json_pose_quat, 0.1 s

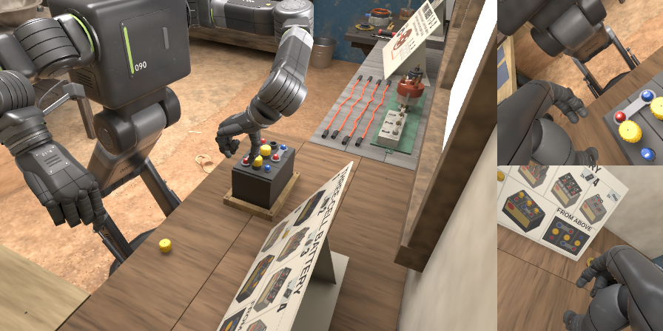R 324 -394 237, 0 0 -100, 100 0 0, 20, tips 15 22 124, 15 72 126, 6 44 74, -10 41 66, -21 39 59. L 371 -35 179, 0 1 -100, 100 5 0, 40, tips 15 -19 124, 24 -74 125, 6 -75 125, -10 -41 66, -21 -39 59. Base. Camera 780 -587 671, -46 65 -61, 81 58 2
{"right": {"position": [0.324, -0.394, 0.237], "rotation": [0.001, -0.709, -0.706, -0.001], "gripper": 0.020, "thumb": [0.015, 0.022, 0.124], "index": [0.015, 0.072, 0.126], "middle": [0.006, 0.044, 0.074], "ring": [-0.010, 0.041, 0.066], "little": [-0.021, 0.039, 0.059]}, "left": {"position": [0.371, -0.035, 0.179], "rotation": [0.003, -0.688, -0.725, -0.002], "gripper": 0.040, "thumb": [0.015, -0.019, 0.124], "index": [0.024, -0.074, 0.125], "middle": [0.006, -0.075, 0.125], "ring": [-0.010, -0.041, 0.066], "little": [-0.021, -0.039, 0.059]}, "base": [0.000, 0.000, 0.000]}

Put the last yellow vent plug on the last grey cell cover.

{"right": {"index": [0.015, 0.071, 0.126]}, "left": {"position": [0.356, -0.091, 0.179], "rotation": [0.000, -0.565, -0.825, -0.002], "ring": [-0.010, -0.040, 0.066], "little": [-0.022, -0.039, 0.059]}}
